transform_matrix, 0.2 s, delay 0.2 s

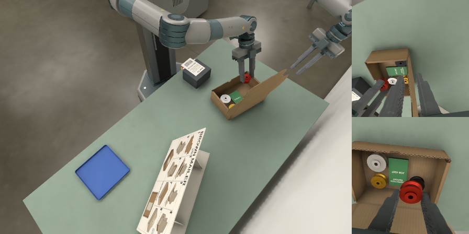R 638 133 139, 40 -2 -92, 4 100 0, 45. L 766 278 234, -10 -47 -88, 99 0 -12, 24. Base. Camera 1050 -484 1000, -42 21 -88, 52 85 -5
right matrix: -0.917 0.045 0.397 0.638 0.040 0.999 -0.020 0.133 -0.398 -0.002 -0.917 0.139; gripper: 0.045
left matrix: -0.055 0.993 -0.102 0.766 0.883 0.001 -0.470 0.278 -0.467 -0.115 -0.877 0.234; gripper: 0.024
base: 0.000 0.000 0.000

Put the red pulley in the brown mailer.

right matrix: -0.915 -0.002 0.404 0.636 0.000 1.000 0.007 0.151 -0.404 0.006 -0.915 0.061; gripper: 0.036
left matrix: -0.055 0.993 -0.102 0.767 0.883 0.001 -0.469 0.277 -0.465 -0.116 -0.877 0.234
